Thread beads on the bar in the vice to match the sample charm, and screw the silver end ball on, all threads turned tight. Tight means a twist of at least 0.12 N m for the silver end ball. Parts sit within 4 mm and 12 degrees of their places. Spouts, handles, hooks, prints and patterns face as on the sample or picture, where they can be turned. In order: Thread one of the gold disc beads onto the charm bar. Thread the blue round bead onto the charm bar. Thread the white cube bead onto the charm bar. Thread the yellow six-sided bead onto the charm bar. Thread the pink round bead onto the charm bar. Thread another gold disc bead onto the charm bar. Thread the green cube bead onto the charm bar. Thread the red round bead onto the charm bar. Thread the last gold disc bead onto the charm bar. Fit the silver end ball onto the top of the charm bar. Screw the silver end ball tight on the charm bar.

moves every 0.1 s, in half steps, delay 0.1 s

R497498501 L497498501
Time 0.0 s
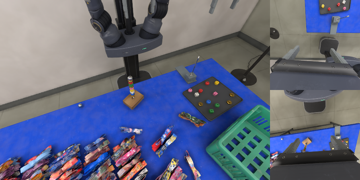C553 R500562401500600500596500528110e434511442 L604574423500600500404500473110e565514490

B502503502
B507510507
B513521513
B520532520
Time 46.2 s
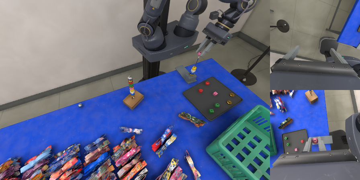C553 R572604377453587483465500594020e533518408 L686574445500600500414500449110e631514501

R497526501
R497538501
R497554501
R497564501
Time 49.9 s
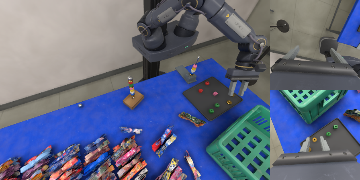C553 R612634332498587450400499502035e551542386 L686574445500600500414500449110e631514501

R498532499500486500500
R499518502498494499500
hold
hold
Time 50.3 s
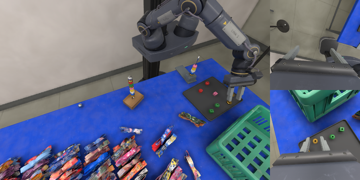C553 R613641331504587450400500491035e551545384 L686574445500600500414500449110e631514501

hold
hold
R497508501
R497518501
R498526499
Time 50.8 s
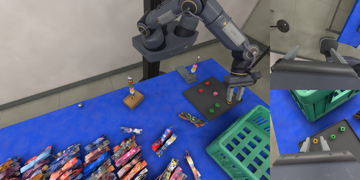C553 R613642331504586450400500491035e552545384 L686574445500600500414500449110e631514501

R498528499
R497524501
R497512501
R497504501
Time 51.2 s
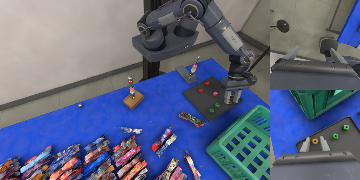C553 R613648331504586450400500491035e554548383 L686574445500600500414500449110e631514501

hold
hold
R497498501500498500483
hold
hold
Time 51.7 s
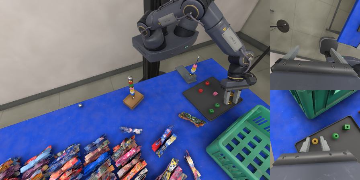C553 R613649331504586450400500491035e554548383 L686574445500600500414500449110e631514501

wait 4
R497500501500500500496
hold
hold
R497490501
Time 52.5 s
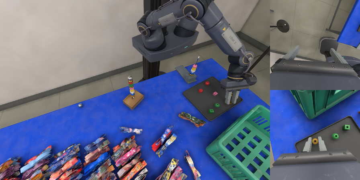C553 R613649331505586450400500490022e554548383 L686574445500600500414500449110e631514501

R497478501500502500500
R499454502501510498500
R497436501501518498500
R492430508500526500500
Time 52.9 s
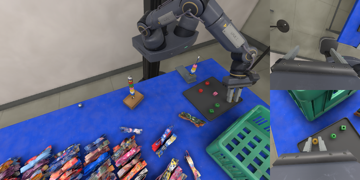C553 R613642331503587450400500495022e553546384 L686574445500600500414500449110e631514501

R486432514499532502500
R477442523500536500500
R471450529500538500500
R466456536500538500500
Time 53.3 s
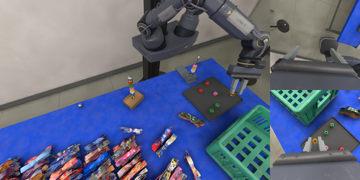C553 R610629335491587451402500519022e552540389 L686574445500600500414500449110e631514501

R465458537500536500500
R462462540500536500500
R461460542500538500500
R461462542502536501500
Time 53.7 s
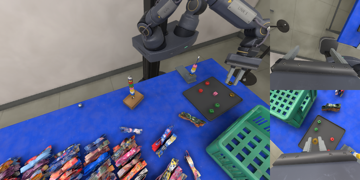C553 R602620343478587455411501545022e550534394 L686574445500600500414500449110e631514501

R461462542502536501500
R461462542499538502500
R462462540499536502500
R461460542500536500500
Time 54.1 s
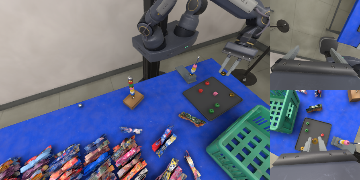C553 R594612352466586463427500568022e548529398 L686574445500600500414500449110e631514501

R458464543500536500500
R457466547502536501500
R452470552502534501500
R446478558500532500500
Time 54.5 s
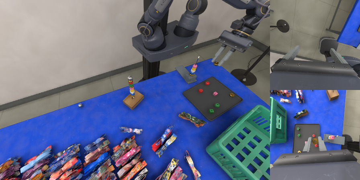C553 R586604361458587474447500585022e543524402 L686574445500600500414500449110e631514501

R441488564500528500500
R448496558500520500500
R458502548502512501500
R472504532502506501500
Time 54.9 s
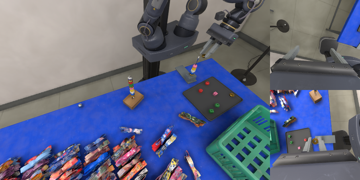C553 R575602374454587481463501593022e535519407 L686574445500600500414500449110e631514501

R485502515
R493500506500502500500
hold
hold
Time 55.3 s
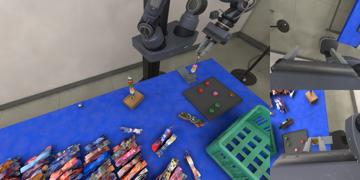C553 R572603377453586483465500594022e533517408 L686574445500600500414500449110e631514501

R497504501
R497510501
R497514501
R497518501
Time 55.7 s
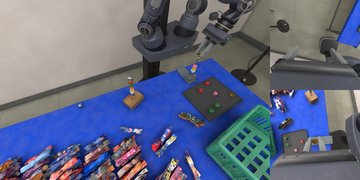C553 R572605377453586483465500594022e533518408 L686574445500600500414500449110e631514501

R497534501
R497548501
R498554499
R498550499
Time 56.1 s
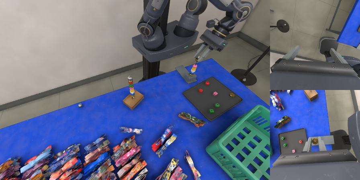C553 R572613377453586483466500594022e536519407 L686574445500600500414500449110e631514501

R497534501
R497516501501500498512
R497506501
hold
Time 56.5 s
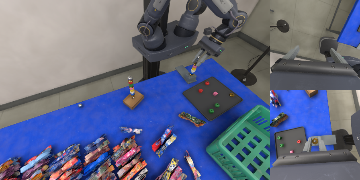C553 R572619377453587483465500594022e539522405 L686574445500600500414500449110e631514501

hold
R497498501
hold
hold
hold
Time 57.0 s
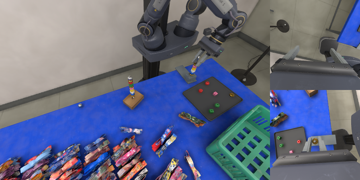C553 R572620377453587483465500594030e539522404 L686574445500600500414500449110e631514501

hold
hold
R507496505500498500500
R518494508500496500500
R540488514500492500500
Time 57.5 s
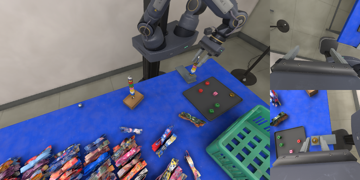C553 R573619377453587483464500593034e540522405 L686574445500600500414500449110e631514501

R557486515500488500496
R555492493498478499500
R538502462498470499500
R517510433500466500500
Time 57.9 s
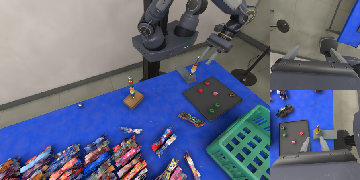C553 R584617377456587476453500588034e545524406 L686574445500600500414500449110e631514501

R502518416500464500500
R497520408501460498500
R495520409500460500500
R494520411498462499500
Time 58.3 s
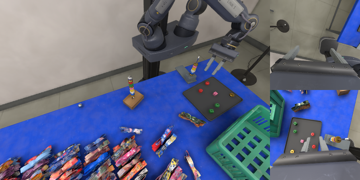C553 R586621359464587466431499572030e545527400 L686574445500600500414500449110e631514501

R495520407498460499500
R495520407499460497500
R496522410499462497500
R496522412500462500500
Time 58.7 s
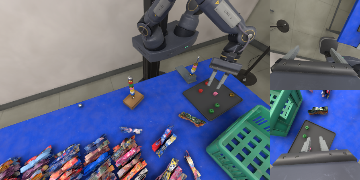C553 R585626339475587457413500549030e542530393 L686574445500600500414500449110e631514501

R496524416500462500500
R497528429499466497500
R497536445499468497500
R499542465498472499500e489528469
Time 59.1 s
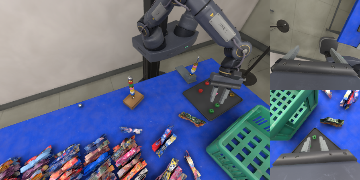C553 R585632322488587452403500524030e538535385 L686574445500600500414500449110e631514501

R500546485500478500500
R499536497500486500500
R498518499498492499500
R497506501
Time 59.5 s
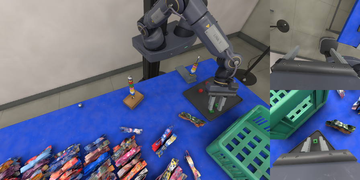C553 R585641318495587450400499510030e537540380 L686574445500600500414500449110e631514501

hold
hold
hold
R499508502
R499516502
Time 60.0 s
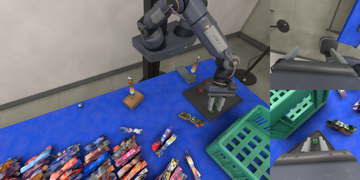C553 R585642318495586450400500509030e537540380 L686574445500600500414500449110e631514501

R497524501
R497528501
R499524502
R499512502
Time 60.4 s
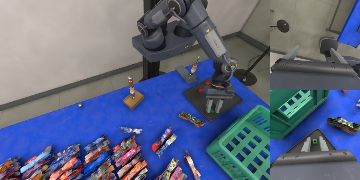C553 R585647318495586450400500509030e539543379 L686574445500600500414500449110e631514501

R497502501
R497500501
hold
R497500501500500500482
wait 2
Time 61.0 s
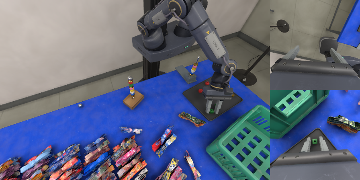C553 R585648318495586450400500509030e540544379 L686574445500600500414500449110e631514501

R499498502
hold
hold
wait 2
R497488501
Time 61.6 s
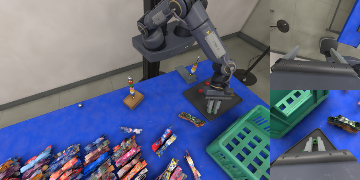C553 R585648318495586450400500509016e540544379 L686574445500600500414500449110e631514501

R497474501501502498500
R497452501501510498500
R497434503500520500500
R496426514500530500500
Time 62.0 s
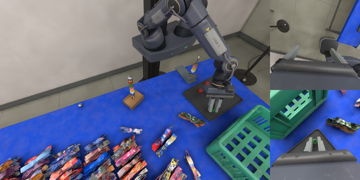C553 R584643318494587450401500512016e538541380 L686574445500600500414500449110e631514501

R493428527500538500500
R489436543500540500500
R487444553499538502500
R484446560501538503500
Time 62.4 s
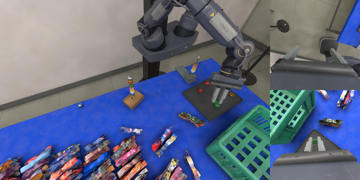C553 R584628324482587453407501537016e538535386 L686574445500600500414500449110e631514501

R484448565502540501500
R483450567500540500500
R483450571500540500500
R482452568500538500500
